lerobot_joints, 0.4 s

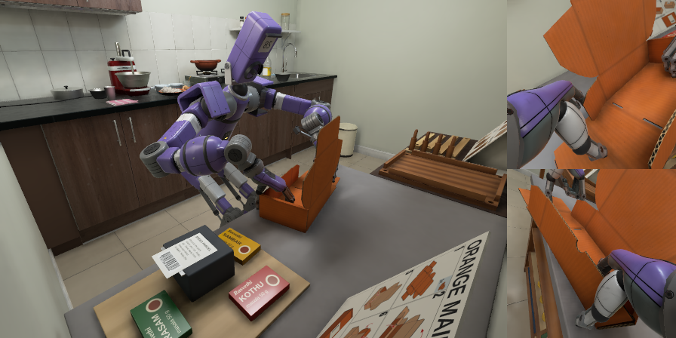R joints 63 68 -16 107 80 -70 -12, 524 -328 777, 0 -2 -100, 83 56 -1, 72, tips 15 3 125, 21 90 125, 4 91 125, -12 91 122. L joints 116 26 -84 104 43 -60 70, 585 -71 796, 8 -27 -96, -93 32 -17, 49, tips 15 -3 124, 15 -91 125, 6 -44 75, -10 -40 66. Torso joints 235. Base. Camera 889 -926 1238, -54 73 -43, 81 59 0
{"right_j1.pos": 63.1, "right_j2.pos": 68.0, "right_j3.pos": -16.2, "right_j4.pos": 107.0, "right_j5.pos": 80.4, "right_j6.pos": -69.7, "right_j7.pos": -12.1, "right_grip.pos": 76, "right_thumb_x.pos": 14.8, "right_thumb_y.pos": 2.8, "right_thumb_z.pos": 124.8, "right_index_x.pos": 20.9, "right_index_y.pos": 90.0, "right_index_z.pos": 125.3, "right_middle_x.pos": 4.1, "right_middle_y.pos": 90.6, "right_middle_z.pos": 125.0, "right_ring_x.pos": -12.4, "right_ring_y.pos": 91.0, "right_ring_z.pos": 121.5, "left_j1.pos": 116.1, "left_j2.pos": 25.9, "left_j3.pos": -83.6, "left_j4.pos": 104.1, "left_j5.pos": 43.5, "left_j6.pos": -60.5, "left_j7.pos": 70.4, "left_grip.pos": 51, "left_thumb_x.pos": 14.9, "left_thumb_y.pos": -3.1, "left_thumb_z.pos": 124.2, "left_index_x.pos": 15.0, "left_index_y.pos": -91.1, "left_index_z.pos": 125.1, "left_middle_x.pos": 6.3, "left_middle_y.pos": -43.6, "left_middle_z.pos": 74.5, "left_ring_x.pos": -10.0, "left_ring_y.pos": -40.4, "left_ring_z.pos": 66.1, "t1.pos": 235.3, "forward.pos": 0.0, "left.pos": 0.0, "turn_left.pos": 0.0}

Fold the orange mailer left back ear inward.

{"right_j1.pos": 64.5, "right_j2.pos": 66.5, "right_j3.pos": -18.8, "right_j4.pos": 105.3, "right_j5.pos": 78.8, "right_j6.pos": -72.3, "right_j7.pos": -12.2, "right_grip.pos": 79, "right_thumb_x.pos": 14.9, "right_thumb_y.pos": 3.0, "right_thumb_z.pos": 124.8, "right_index_x.pos": 22.0, "right_index_y.pos": 93.0, "right_index_z.pos": 125.3, "right_middle_x.pos": 2.3, "right_middle_y.pos": 93.8, "right_middle_z.pos": 127.8, "right_ring_x.pos": -12.4, "right_ring_y.pos": 91.2, "right_ring_z.pos": 121.5, "left_j1.pos": 121.0, "left_j2.pos": 13.9, "left_j3.pos": -87.9, "left_j4.pos": 103.6, "left_j5.pos": 42.9, "left_j6.pos": -72.1, "left_j7.pos": 68.8, "left_grip.pos": 51, "left_thumb_x.pos": 14.7, "left_thumb_y.pos": -2.7, "left_thumb_z.pos": 123.9, "left_index_x.pos": 15.1, "left_index_y.pos": -90.7, "left_index_z.pos": 125.2, "left_middle_x.pos": 6.3, "left_middle_y.pos": -43.7, "left_middle_z.pos": 73.8, "left_ring_x.pos": -9.8, "left_ring_y.pos": -39.7, "left_ring_z.pos": 66.0, "t1.pos": 234.7, "forward.pos": 0.0, "left.pos": 0.0, "turn_left.pos": 0.0}
